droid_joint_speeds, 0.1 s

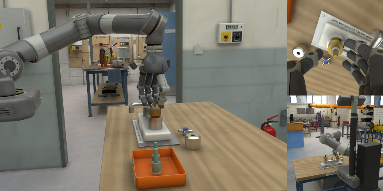R joints -38 67 -88 98 35 102 167, 599 -131 152, 0 0 -100, -20 98 0, 56, tips 0 -41 176, 30 31 178, 0 39 179, -30 31 178. Torso joints 791. Camera 304 -1018 349, 27 95 -19, 96 -28 -3

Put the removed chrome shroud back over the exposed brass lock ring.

[0.11, -0.45, 0.07, -0.26, -0.43, -0.03, -1.22, 0.63, 0.000, 0.000, 0.000, 0.000, 0.000, 0.000, 0.000, 0.000, 0.000, 0.000, 0.000, 0.000, -0.008]
